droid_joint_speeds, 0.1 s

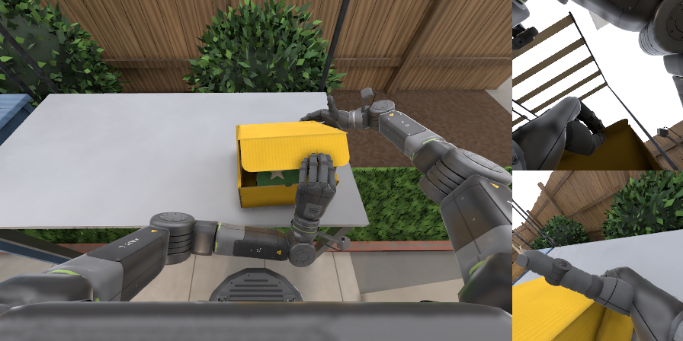R joints 64 33 -73 38 -38 63 165, 590 -181 127, -36 82 -44, 93 33 -15, 75, tips 123 5 34, 20 96 126, 4 95 126, -9 96 120, -33 97 106. L joints 38 -2 -98 84 -103 -89 97, 362 -160 256, 96 -18 22, 23 2 -97, 0, tips 14 -37 124, 21 -49 125, 5 -51 125, -12 -51 122, -27 -49 109. Torso joints 331. Base. Head 0 54. Camera 72 -2 632, 57 0 -82, 0 -100 0

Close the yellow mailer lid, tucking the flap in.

[0.00, 0.00, 0.00, 0.00, 0.00, 0.00, 0.00, 0.24, 0.000, 0.000, 0.000, 0.018, 0.003, -0.003, 0.002, 0.010, -0.001, 0.000, 0.000, 0.000, 0.038, -0.003, 0.000, -0.10, 0.00, 0.10, -0.06, -0.12, 0.07, 0.07, 1.00, 0.000, 0.000, 0.000, 0.000, 0.000, 0.000, 0.000, 0.000, 0.000, 0.000, 0.000, 0.000, 0.000, 0.000, 0.000, 0.000, 0.000, 0.000, 0.00, 0.00, 0.00]
